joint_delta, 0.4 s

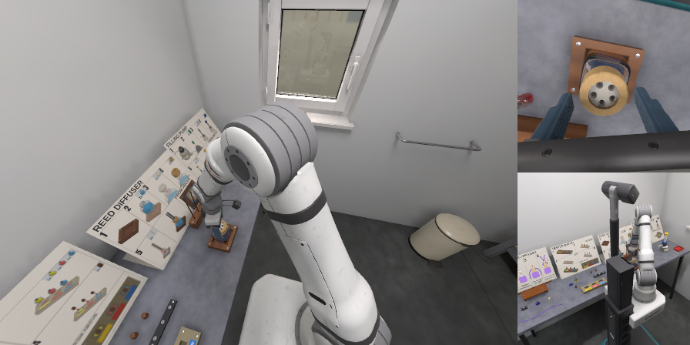R joints -60 30 116 0 35 133, 298 408 124, 0 0 -100, -96 -28 0, 70. Torso joints 512. Base. Camera 3 170 766, 68 17 -71, 24 -97 0

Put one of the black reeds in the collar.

R494433435500632414460 B500500500
